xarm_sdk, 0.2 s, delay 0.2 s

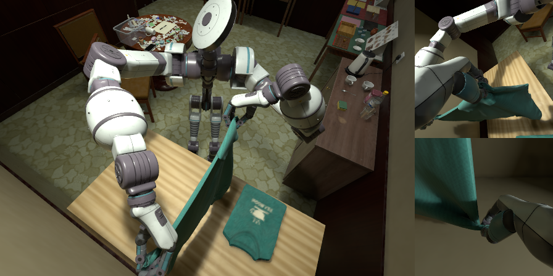R 1007 -147 1424, 71 -39 -59, 44 90 -7, 0, tips 19 53 150, 27 70 154, 6 67 153. L 539 114 1428, 26 -13 -95, 29 95 -5, 0, tips 21 -55 151, 35 -69 154, 6 -70 154. Base. Camera 1006 -14 2012, -56 2 -83, -3 100 5
right.set_servo_cartesian([1007.1, -146.5, 1424.5, -173.5, 53.3, 159.3])
right.set_gripper_position(0)
right.move_thumb(18.8, 53.1, 150.0)
right.move_index(26.7, 69.9, 154.1)
right.move_middle(6.0, 66.8, 152.8)
left.set_servo_cartesian([538.8, 113.6, 1428.4, -176.8, 17.0, 163.9])
left.set_gripper_position(0)
left.move_thumb(21.3, -54.9, 150.9)
left.move_index(34.6, -68.8, 154.3)
left.move_middle(6.2, -69.7, 153.7)
base.move(0.0, 0.0, 0.0)

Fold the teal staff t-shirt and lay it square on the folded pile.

right.set_servo_cartesian([979.2, -195.7, 1388.3, -174.2, 51.8, 158.8])
right.move_thumb(25.9, 82.4, 135.8)
right.move_index(29.1, 44.9, 142.8)
right.move_middle(6.7, 58.0, 148.3)
left.set_servo_cartesian([511.0, 63.9, 1394.5, -178.1, 16.4, 159.1])
left.move_thumb(26.3, -85.9, 134.8)
left.move_index(28.7, -45.6, 143.3)
left.move_middle(6.9, -57.6, 147.7)
